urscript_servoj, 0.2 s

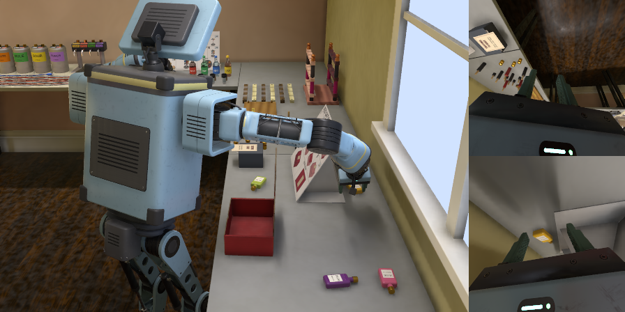R joints 95 74 -118 77 121 -26 -49, 500 -546 74, 50 20 -84, -49 87 -9, 75. L joints 95 57 -68 117 -107 94 -121, 485 279 323, 38 2 -92, -5 100 0, 40. Torso joints 492. Base. Camera -1182 -1086 1010, 77 49 -42, 53 -85 -2
servoj([1.6651, 1.2858, -2.0544, 1.3379, 2.1204, -0.4545, -0.8533]) # right
rq_move(80) # right
servoj([1.6521, 0.9925, -1.1850, 2.0443, -1.8760, 1.6406, -2.1068]) # left
rq_move(161) # left
set_torso([0.492])
set_base([0.000, 0.000, 0.0000])

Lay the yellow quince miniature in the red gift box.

servoj([1.5774, 1.2489, -1.9983, 1.2712, 2.1962, -0.3748, -0.9560]) # right
servoj([1.6517, 0.9938, -1.1848, 2.0452, -1.8757, 1.6399, -2.1070]) # left
set_base([0.000, 0.000, 0.0002])
